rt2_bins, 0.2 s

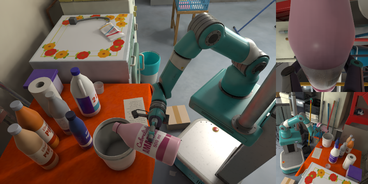R 101 521 947, -56 83 0, 0 0 -100, 70, tips 0 -42 122, 10 42 123, -10 43 123. Camera -68 696 1462, 52 -42 -74, -68 -74 -5

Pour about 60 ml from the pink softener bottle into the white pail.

0 128 128 128 126 135 128 123 128 128 128 128 128 128 128 128 128
